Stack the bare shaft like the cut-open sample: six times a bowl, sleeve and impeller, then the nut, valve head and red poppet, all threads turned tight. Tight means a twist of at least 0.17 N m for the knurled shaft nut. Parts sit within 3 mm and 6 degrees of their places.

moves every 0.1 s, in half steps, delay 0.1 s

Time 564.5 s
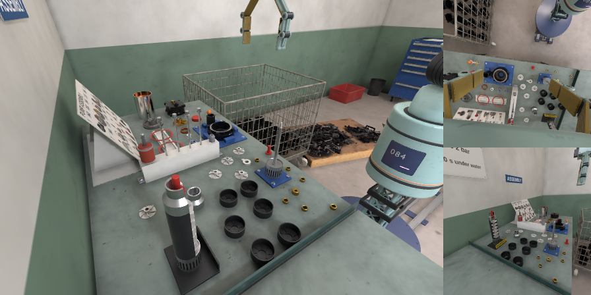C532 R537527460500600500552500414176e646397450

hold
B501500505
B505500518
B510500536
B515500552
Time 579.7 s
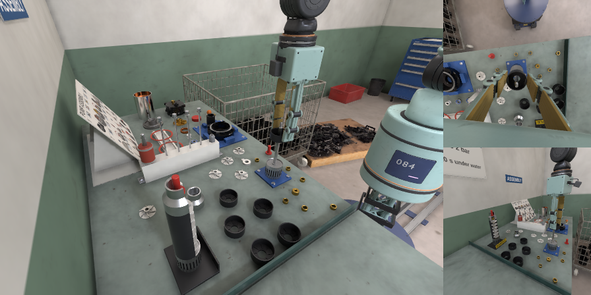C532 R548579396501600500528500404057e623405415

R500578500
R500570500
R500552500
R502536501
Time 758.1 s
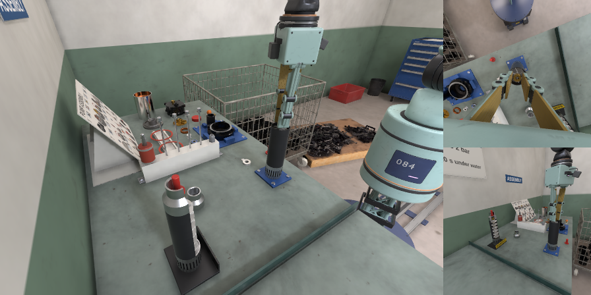C532 R546567396500600500512500401028e630401417

R500500500500418500500
R500500500500418500500
R500500500500416500500
R500500500500416500500
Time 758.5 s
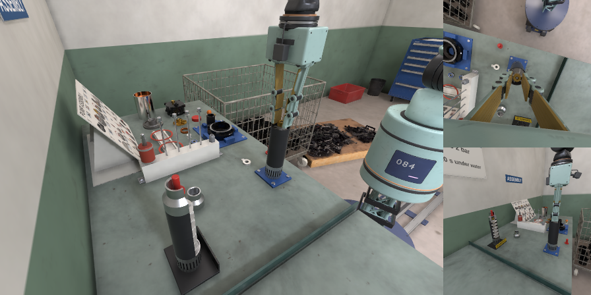C532 R546567396500600500561500421028e630401417

R500500500500418500500
R500500500500418500500
R500500500502418501500
R499500502502418501500
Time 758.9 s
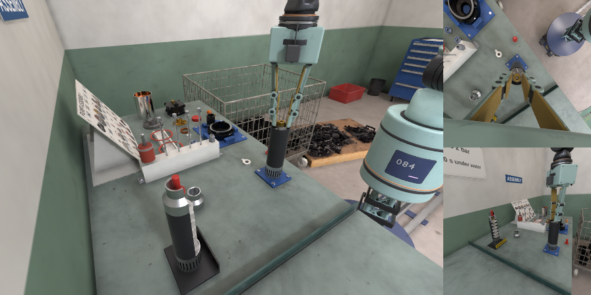C532 R546567396500600500598500479028e630401417

R500500500500418500500
R500500500500418500500
R500500500500418500500
R500500500500416500500
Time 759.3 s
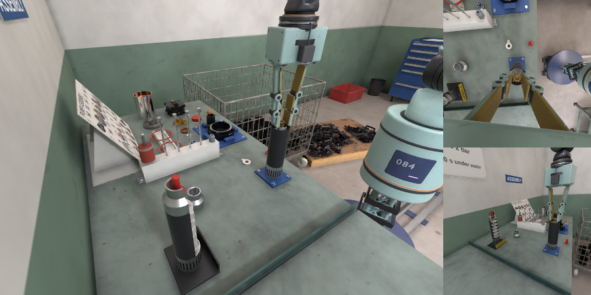C532 R546567396500600500592500539028e630401417

R500500500500416500500
R500500500500418500500
R500500500500418500500
R500500500500418500500
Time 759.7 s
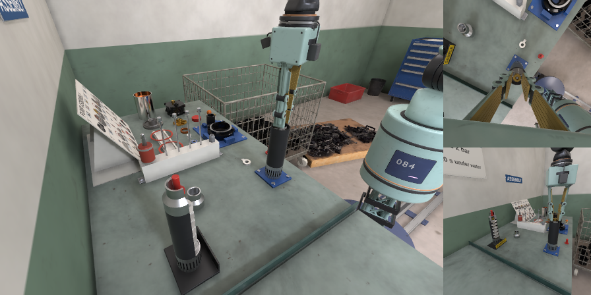C532 R546567396500600500552500585028e630401417

R500500500500418500500
R500500500500428500500
R500500500500460500500
R500500500500488500500
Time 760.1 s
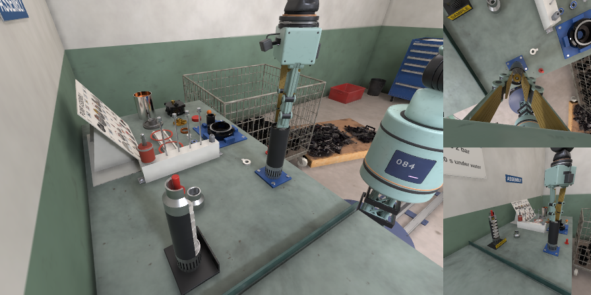C532 R546567396500600500500500600028e630401417

hold
R500500500500500500484
R500500500
hold
hold
